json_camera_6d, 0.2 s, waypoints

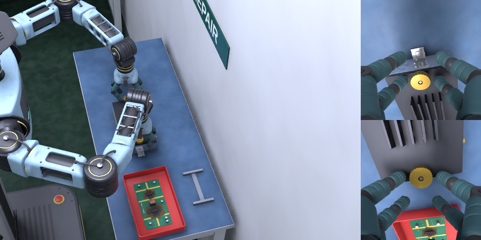R -139 79 1863, -4 64 77, 99 -6 10, 37, tips 19 -26 131, 19 27 131, -19 23 130, -19 -23 130. L -195 -95 2006, -3 64 77, 100 -3 6, 34, tips 19 25 131, 19 -25 131, -19 -26 131, -19 26 131. Base. Camera 2349, 3 -64 -77
{"right": {"position": [-0.139, 0.079, 1.863], "rotation": [-0.107, -0.765, 0.635, 0.994, -0.059, 0.095], "gripper": 0.037, "thumb": [0.019, -0.026, 0.131], "index": [0.019, 0.027, 0.131], "middle": [-0.019, 0.023, 0.130], "ring": [-0.019, -0.023, 0.130]}, "left": {"position": [-0.195, -0.095, 2.006], "rotation": [-0.058, -0.766, 0.640, 0.998, -0.029, 0.057], "gripper": 0.034, "thumb": [0.019, 0.025, 0.131], "index": [0.019, -0.025, 0.131], "middle": [-0.019, -0.026, 0.131], "ring": [-0.019, 0.026, 0.131]}, "base": [0.000, 0.000, 0.000]}

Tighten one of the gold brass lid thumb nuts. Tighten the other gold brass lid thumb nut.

{"right": {"position": [-0.127, 0.075, 1.866], "rotation": [-0.708, -0.556, 0.435, 0.705, -0.526, 0.475], "gripper": 0.036, "thumb": [0.019, -0.026, 0.131], "index": [0.019, 0.026, 0.131], "middle": [-0.019, 0.025, 0.130], "ring": [-0.019, -0.026, 0.131]}, "left": {"position": [-0.206, -0.091, 2.003], "rotation": [-0.673, -0.581, 0.457, 0.739, -0.500, 0.452], "gripper": 0.034, "thumb": [0.019, 0.025, 0.131], "index": [0.019, -0.025, 0.132], "middle": [-0.019, -0.025, 0.131], "ring": [-0.019, 0.026, 0.131]}, "base": [0.000, 0.000, 0.000]}
